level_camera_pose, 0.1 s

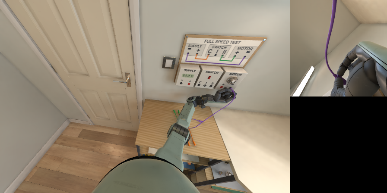R 578 415 487, 44 -90 7, 89 42 -19, 0, tips 23 45 128, 25 69 130, 8 54 76, -14 52 67. Base. Camera 705, 0 70 71, 100 0 0
R645604372544410507589542481000t500500500i500500500m500500500r500500500 B500500500

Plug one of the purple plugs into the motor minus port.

R645604372544411507589542481000t502508497i501492495
